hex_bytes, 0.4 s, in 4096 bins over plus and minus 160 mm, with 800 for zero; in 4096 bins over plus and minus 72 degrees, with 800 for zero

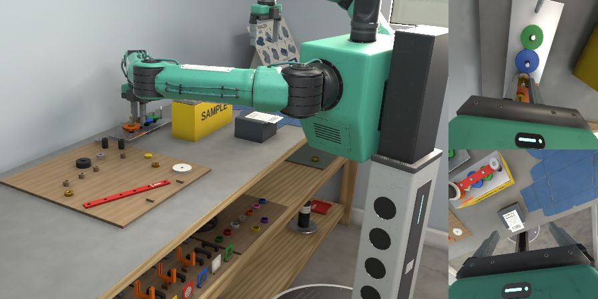R 149 311 1778, 0 100 0, 69 0 72, 110. L -284 586 1701, 0 100 1, 87 1 -49, 23. Base. Camera 1496, 1 38 93, 100 -3 0

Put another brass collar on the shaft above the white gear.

8008008008008008000008017FC800800800800A82800800800
